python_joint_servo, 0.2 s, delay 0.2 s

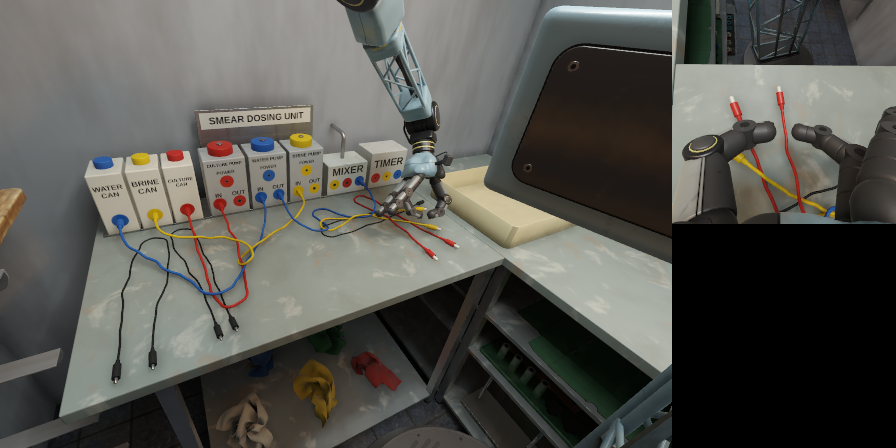R joints 3 91 -48 87 -122 -76 38, 464 -294 881, -50 37 -78, 42 89 16, 18, tips 0 -22 158, 30 124 157, 0 20 160, -30 125 157. Torso joints 804. Camera 119 391 1332, 59 -58 -56, -67 -74 7
arm.servo_j([0.046, 1.590, -0.836, 1.517, -2.132, -1.326, 0.665])
arm.gripper.move(0.018)
arm.move_thumb(0.000, -0.022, 0.158)
arm.move_index(0.030, 0.124, 0.157)
arm.move_middle(0.000, 0.020, 0.160)
arm.move_ring(-0.030, 0.125, 0.157)
torso.move(0.804)

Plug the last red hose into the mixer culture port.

arm.servo_j([-0.006, 1.656, -0.846, 1.448, -2.227, -1.325, 0.623])
arm.gripper.move(0.019)
